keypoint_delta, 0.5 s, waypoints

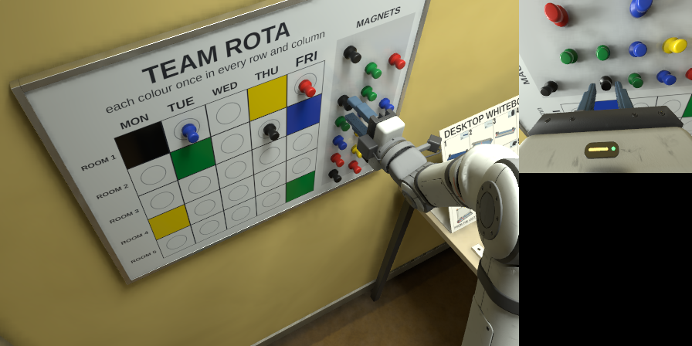R 164 654 684, -46 1 89, -1 100 -1, 35. Camera 1880, -3 78 63, 100 4 0

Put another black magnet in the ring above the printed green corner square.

R495500509501534499501464500
